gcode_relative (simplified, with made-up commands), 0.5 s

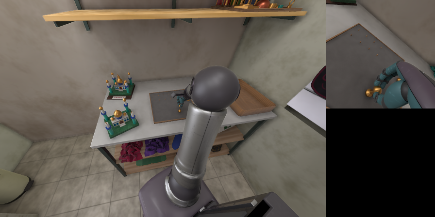R 476 -278 913, 0 0 -100, 95 -30 0, 12, tips 15 32 124, 24 58 125, 6 60 125, -9 41 57, -21 41 52. Base. Camera 13 114 1466, 62 -33 -71, -47 -88 0

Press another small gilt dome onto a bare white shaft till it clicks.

G91 G1 X36.2 Y112.1 Z26.4 A0.2 B-0.1 C6.1 S0.1
M100 (ring) -0.7 2.0 -1.5
M100 (little) -0.2 0.6 -1.0
